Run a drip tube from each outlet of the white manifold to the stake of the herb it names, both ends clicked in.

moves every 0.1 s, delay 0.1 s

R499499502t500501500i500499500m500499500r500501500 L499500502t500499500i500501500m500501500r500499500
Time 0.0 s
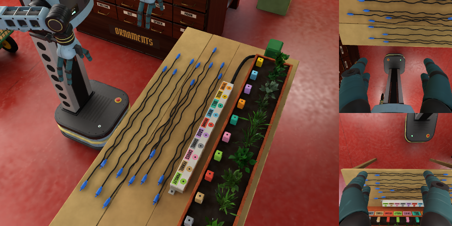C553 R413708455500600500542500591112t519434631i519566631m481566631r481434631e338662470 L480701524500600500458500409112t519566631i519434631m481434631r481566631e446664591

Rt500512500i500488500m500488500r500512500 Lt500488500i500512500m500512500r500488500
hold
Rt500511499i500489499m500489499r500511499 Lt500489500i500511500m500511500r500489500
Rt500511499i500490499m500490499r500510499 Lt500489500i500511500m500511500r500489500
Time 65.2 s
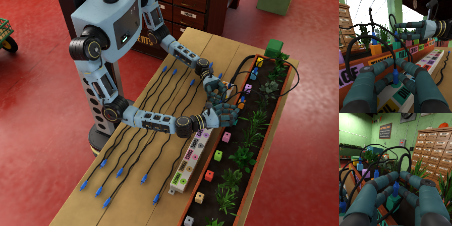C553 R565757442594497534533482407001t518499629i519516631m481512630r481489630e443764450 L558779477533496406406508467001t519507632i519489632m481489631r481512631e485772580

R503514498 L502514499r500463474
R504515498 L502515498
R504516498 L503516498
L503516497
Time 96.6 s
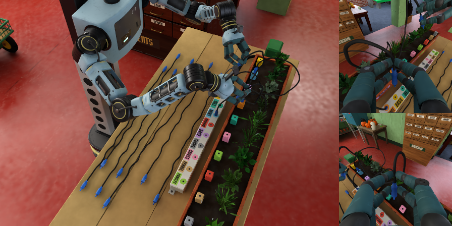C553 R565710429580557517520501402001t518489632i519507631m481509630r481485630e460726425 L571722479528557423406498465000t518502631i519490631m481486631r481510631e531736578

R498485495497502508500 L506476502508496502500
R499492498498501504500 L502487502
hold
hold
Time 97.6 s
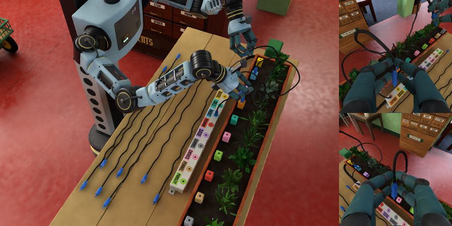C553 R565705426573567512516500401001t518489632i519507631m481509630r481485630e465717426 L574712480530567432409500459000t518502630i519490631m481486631r481510631e536724572

R515533514501498496500 L496535485500504500500
R518543518501497494500 L494546482499505499500
R518546520502496492500 L492551483496506498500
R511542519502495489500 L488551488491507497500
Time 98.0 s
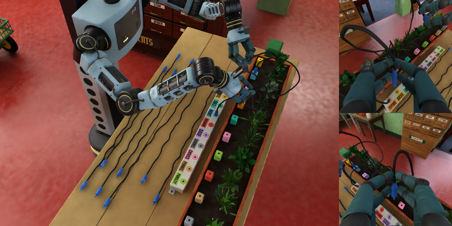C553 R569715430575564515519500402001t518489632i519507631m481509630r481485630e465723428 L573723475528567431407500462000t518502630i519490631m481486631r481510631e534729571

R504536516503496486500 L485547495486507496500
R496529513504496483500 L483544502482508495500
R493525512505496482500e471537503 L482542506480508495500
R491524511505496481500 L482541507478508495500
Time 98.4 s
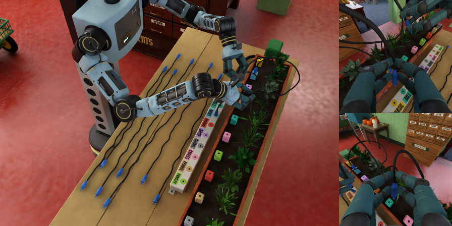C553 R572728436583551521524500403001t518489632i519507631m481509630r481485630e459737430 L569739472525555420405499470000t518502630i519490631m481486631r481510631e527743578

R491524510505496481500 L483541507478507494500
R491525509505496481500 L484541507479504494500
R491526507505496481500 L485541507479501493500
R492528505504496482500 L486541506480497493500e472519519
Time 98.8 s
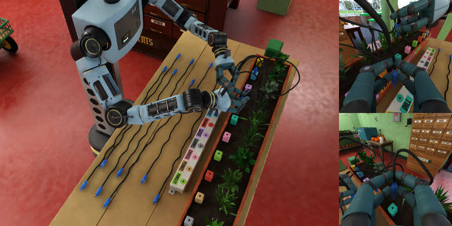C553 R570736440591530527529501404001t518489632i519507631m481509630r481485630e449748432 L563753473520532407402500479000t518502630i519490631m481486631r481510631e516756589

R492529503504497482500 L486540505481494493500e475515514
R493528501504498484500 L489538504484492494500e472517504
R495526501503499486500 L493534504487491494500e459524489
R497520500501499490500 L496525503492492495500e457524481
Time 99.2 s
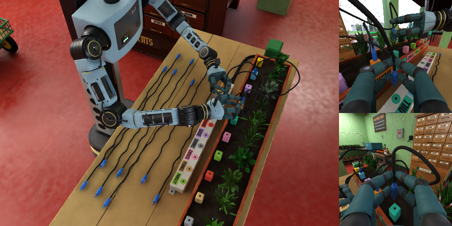C553 R567745441594509532533499405001t518489632i519507631m481509630r481485630e442757438 L558767475526508404403502474000t518502630i519490631m481486631r481510631e506762594

R498513500500500494500 L497516502495495496500e465518481
R498506501 L498507501
L499503501499499499500
hold
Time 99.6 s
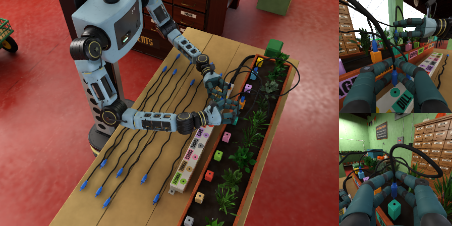C553 R566751441594500533533498406001t518489632i519507631m481509630r481485630e441761444 L558774475533500406406505467000t518502630i519490631m481486631r481510631e494769589

hold
hold
hold
R499503500t500522488i500472482m500475485r500525487 L499503501499500501500t500482490i500528483m500528485r500474485
R499507499499500500500t500524487i500470480m500472483r500528485 L499506501t500480488i500531480m500531482r500471482
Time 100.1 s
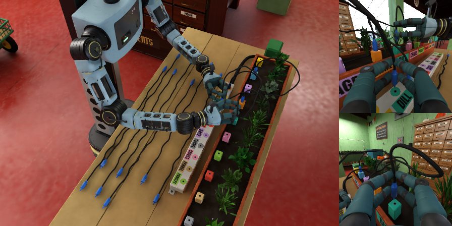C553 R566751441595500533533497406001t518489632i519507631m481509630r481485630e441761444 L558774476533499406406505467000t518502630i519490631m481486631r481510631e493769589

R499510499 L499509501499500502500
R499510500 L499510501i500532480
R500509500 L499510501m500531482
R500508501 L499508500
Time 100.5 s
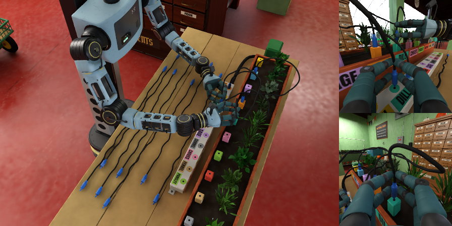C553 R566754441594500533533497406001t518489632i519507631m481509630r481485630e441762445 L558777476533499406406502467000t518502630i519490631m481486631r481510630e491770586

R500508501 L499507499
R500507501 L500507500
R500507501
hold
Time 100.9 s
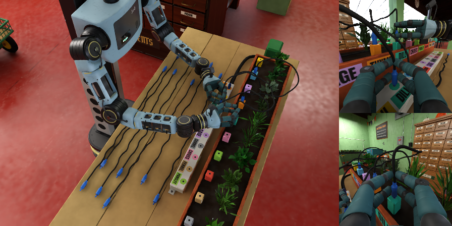C553 R567756441595500533533496406001t518489632i519507631m481509630r481485630e442762446 L557779476533498406406503467000t518502630i519490631m481486631r481510630e489771584

hold
R500503500 L500503500
hold
hold
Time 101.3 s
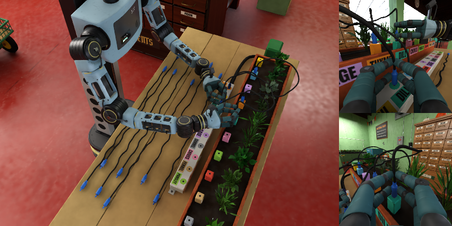C553 R567756441595500533533496406001t518489632i519507631m481509630r481485630e442762447 L558779476533498406406503467000t518502630i519490631m481486631r481510630e489771584

hold
R500506500t500528483i500464473m500467476r500533479 L500506501t500477485i500537474m500537476r500466477
R499509500t500529482i500463471m500465475r500534478 L500509501t500476483i500538472m500538474r500465475
R499512500r500535478 L500512501
R500514500 L500513501
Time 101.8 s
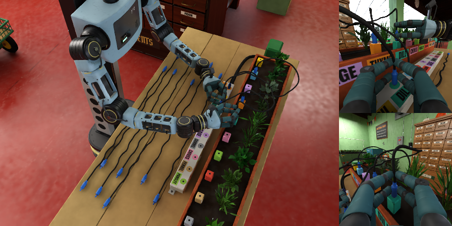C553 R567757441595499533533497406001t519490632i519507631m481509630r481486630e443762447 L558780476533498406406503467000t518502630i519491631m481487631r481510630e488771583

R501515500 L500514500
R501515500 L501513500
L500512500
hold
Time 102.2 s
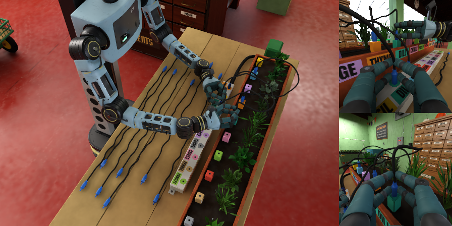C553 R566758441595499532532496405001t519490632i519506631m481509630r481486630e443762448 L557781476533497406406503467000t518501630i519491631m481486631r481510630e487771582

hold
hold
R501506499t500528484i500465474m500466477r500532480 L501505499t500477485i500536474m500536476r500467477
R501501499t500527484i500466475m500468478r500531481 L501500499t500478486i500535476m500535478r500468479
